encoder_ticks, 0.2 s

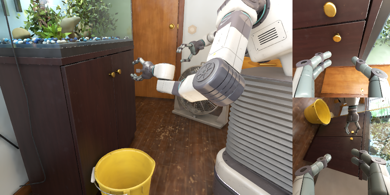R joints 72 30 -56 117 77 -47 -22, 631 110 719, 8 91 -40, 3 40 91, 50, tips 0 -34 146, 12 33 147, -12 33 147. L joints -13 43 9 121 -64 -29 -82, 619 456 668, 97 23 -8, 12 -13 98, 49, tips 0 34 146, 12 -33 147, -12 -33 147. Torso joints 23. Camera -270 887 852, 82 -47 -34, -50 -87 -1
2867,2393,1412,3376,2924,1508,1796,50,0,-34,146,12,33,147,-12,33,147,1900,2539,2152,3427,1323,1718,1110,49,0,34,146,12,-33,147,-12,-33,147,23

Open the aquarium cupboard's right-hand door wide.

2830,2387,1429,3353,2971,1558,1718,50,0,-34,146,12,33,147,-12,33,147,1976,2510,2063,3440,1387,1571,1043,50,0,34,146,12,-33,147,-12,-33,147,23
